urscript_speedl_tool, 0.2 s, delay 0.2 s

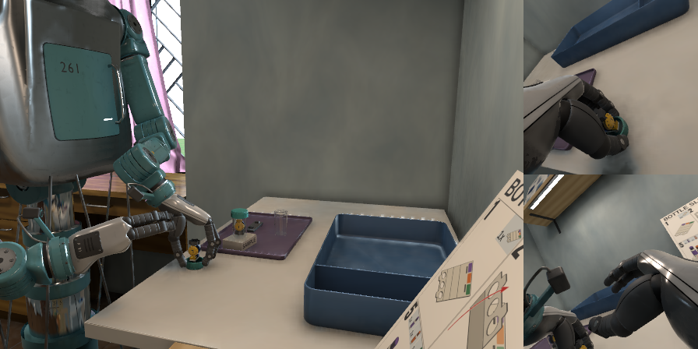R -188 210 680, 55 13 83, 79 -40 -46, 52, tips 15 14 125, 24 80 126, 6 80 126. L -137 309 782, 4 99 -14, -97 0 -25, 29, tips 15 -25 124, 21 -67 125, 4 -70 125. Base. Camera 326, 0 17 99, 100 0 0

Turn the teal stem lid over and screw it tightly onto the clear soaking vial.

speedl(in_tool([0.028, 0.016, 0.011, -0.05, 0.13, -0.14]), a=5) # right
rq_move(116) # right
set_thumb([0.000, 0.000, 0.000]) # right
set_index([0.000, 0.000, 0.000]) # right
set_middle([0.000, 0.000, 0.000]) # right
speedl(in_tool([0.007, -0.006, -0.059, -0.12, 0.13, -0.02]), a=5) # left
rq_move(223) # left
set_thumb([-0.003, 0.033, 0.017]) # left
set_index([0.002, -0.023, 0.013]) # left
set_middle([0.000, -0.009, 0.002]) # left
set_base([0.000, 0.000, 0.00])
